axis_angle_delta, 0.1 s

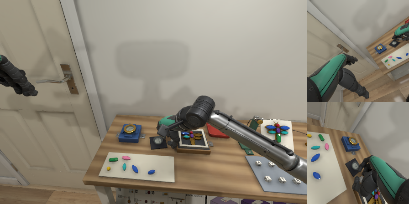R 545 -12 38, 0 -1 -100, 79 61 0, 7, tips 17 31 107, 18 63 108, 7 44 74, -10 40 66, -21 39 59. L 380 300 297, 0 0 -100, -100 0 0, 96, tips 15 12 123, 21 -106 124, 4 -106 125, -13 -107 122, -28 -104 102. Base. Camera 182 7 435, 85 7 -52, 7 -100 -1

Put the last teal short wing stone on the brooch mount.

right position: -3.3 4.3 -0.4; rotation: 0.02 0.02 1.00 22.5; gripper: 0.7; thumb: 0.0 0.0 0.0; index: 0.0 0.0 0.0; middle: 0.0 0.0 -0.1; ring: 0.0 0.0 0.0; little: 0.0 0.0 0.0
left position: 0.0 0.0 0.0
base: 0.0 0.0 0.0
